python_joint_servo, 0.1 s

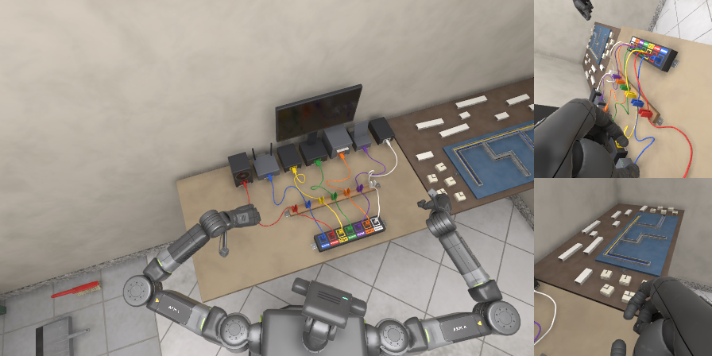R joints 86 81 -74 109 51 -69 110, 539 -455 216, 53 28 -80, 44 -90 -3, 14, tips 18 26 107, 18 68 108, 6 43 74, -10 40 66, -22 39 59. L joints 89 73 -69 123 97 -57 -39, 441 217 225, 46 3 -89, -16 99 -4, 12, tips 15 -28 124, 15 -66 125, 6 -43 74, -10 -41 66, -22 -39 59. Torso joints 249. Base. Camera -60 86 1461, 48 5 -88, 4 -100 -4
right.servo_j([1.508, 1.409, -1.286, 1.899, 0.895, -1.201, 1.923])
right.gripper.move(0.014)
right.move_thumb(0.018, 0.026, 0.107)
right.move_index(0.018, 0.068, 0.108)
right.move_middle(0.006, 0.043, 0.074)
right.move_ring(-0.010, 0.040, 0.066)
right.move_little(-0.022, 0.039, 0.059)
left.servo_j([1.550, 1.272, -1.196, 2.149, 1.699, -0.999, -0.679])
left.gripper.move(0.012)
left.move_thumb(0.015, -0.028, 0.124)
left.move_index(0.015, -0.066, 0.125)
left.move_middle(0.006, -0.043, 0.074)
left.move_ring(-0.010, -0.041, 0.066)
left.move_little(-0.022, -0.039, 0.059)
torso.move(0.249)
base.move(0.000, 0.000, 0.000)

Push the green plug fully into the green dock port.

right.gripper.move(0.015)
right.move_thumb(0.017, 0.025, 0.107)
right.move_index(0.018, 0.067, 0.108)
right.move_middle(0.006, 0.044, 0.074)
right.move_little(-0.021, 0.039, 0.059)
left.servo_j([1.551, 1.260, -1.200, 2.168, 1.663, -0.992, -0.641])
left.move_middle(0.006, -0.044, 0.074)
left.move_ring(-0.010, -0.041, 0.065)
left.move_little(-0.021, -0.040, 0.058)
